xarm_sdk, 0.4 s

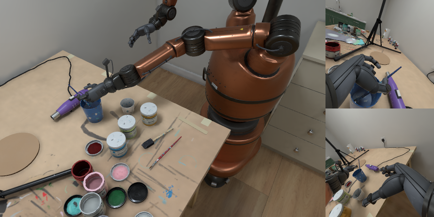R 526 -119 215, 30 89 -35, 91 -38 -18, 81, tips 13 -10 103, 18 89 104, 3 90 105, -11 90 102. L 799 99 147, 76 -53 -37, -55 -83 6, 20, tips 15 -15 92, 16 -60 93, 6 -37 56, -8 -35 50. Camera 599 828 784, -13 -67 -74, -98 19 0
right.set_servo_cartesian([526.5, -119.1, 215.4, -152.2, -66.7, 41.4])
right.set_gripper_position(850)
right.move_thumb(12.5, -10.3, 103.3)
right.move_index(17.8, 89.0, 104.3)
right.move_middle(3.3, 89.6, 105.3)
right.move_ring(-10.6, 89.9, 102.2)
left.set_servo_cartesian([799.1, 99.4, 147.2, 171.3, -67.9, -25.2])
left.set_gripper_position(215)
left.move_thumb(14.8, -15.2, 92.1)
left.move_index(16.0, -59.9, 93.4)
left.move_middle(5.6, -36.5, 56.4)
left.move_ring(-8.5, -34.7, 49.8)

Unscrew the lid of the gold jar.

right.set_servo_cartesian([526.2, -119.3, 215.4, -152.2, -66.7, 41.4])
left.set_servo_cartesian([742.7, 125.2, 179.9, 182.4, -59.4, -42.0])
left.set_gripper_position(618)
left.move_thumb(12.6, 10.0, 102.9)
left.move_index(13.0, -86.9, 104.4)
left.move_middle(5.6, -36.3, 61.6)
left.move_ring(-8.5, -33.7, 54.8)
